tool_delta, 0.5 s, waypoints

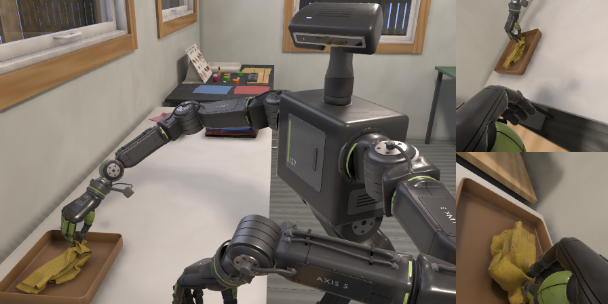R -435 679 989, -21 97 -10, -56 -20 -80, 0, tips 19 47 122, 18 62 127, 3 50 124, -13 48 122, -27 51 109. L -30 524 546, -3 100 -3, 69 0 -72, 63, tips 15 -8 124, 21 -86 125, 4 -86 125, -13 -86 122, -28 -88 109. Base. Camera 1534, 0 38 93, 100 0 0

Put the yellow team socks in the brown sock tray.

R503484517506500499500t501526485i502474489m501493496r500500500l500500500 L500500500500500500500t500500500i500500500m500500500l499500500 B500500500
